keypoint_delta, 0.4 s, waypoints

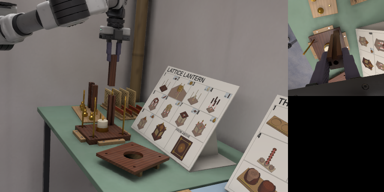R -110 136 1248, 0 100 0, 90 0 43, 24. Base. Camera 420, 2 22 98, 100 -9 0

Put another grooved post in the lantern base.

R551471404520500509477500490 B500500500
